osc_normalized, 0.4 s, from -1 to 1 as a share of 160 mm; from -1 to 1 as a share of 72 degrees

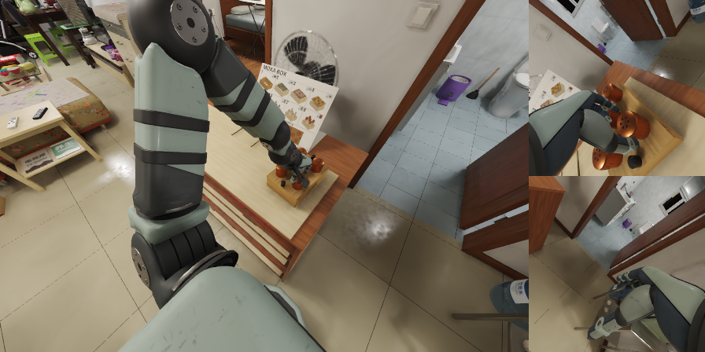R 345 -461 287, 1 0 -100, 100 -4 1, 81, tips 13 -10 103, 18 89 104, 3 90 105, -11 90 102. L 467 216 134, 0 1 -100, -100 6 0, 36, tips 13 -6 105, 13 -72 105, 5 -37 62, -8 -34 55. Base. Head 43 52. Camera 108 50 617, 45 42 -79, 68 -73 0

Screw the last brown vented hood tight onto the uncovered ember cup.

[0.001, 0.001, 0.000, 0.000, 0.000, 0.000, -1.00, 0.000, 0.000, 0.000, 0.000, 0.000, 0.000, 0.000, 0.000, 0.000, 0.000, 0.000, 0.000, 0.001, 0.000, 0.003, -0.002, 0.000, 0.594, 0.10, 0.000, 0.000, 0.000, 0.000, 0.000, 0.000, 0.000, 0.000, 0.000, 0.000, 0.000, 0.000, 0.000, 0.000, 0.000, 0.000, 0.000]
